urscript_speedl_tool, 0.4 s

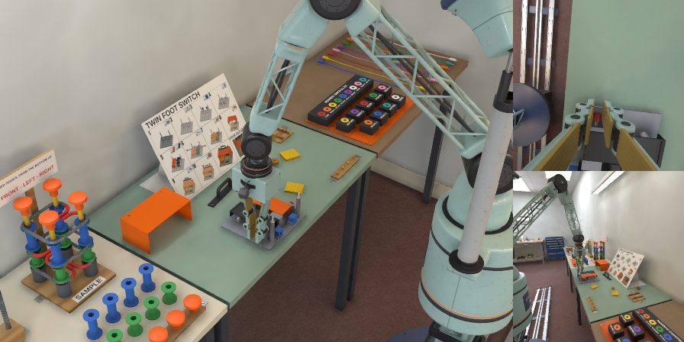R 12 1390 1584, 0 100 1, -80 0 59, 16. Base. Camera 1443, 1 59 81, 100 -1 0

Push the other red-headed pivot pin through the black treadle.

speedl(in_tool([-0.023, 0.002, 0.000, 0.00, 0.00, 0.00]), a=5)
rq_move(255)
set_base([0.000, 0.000, 0.000])
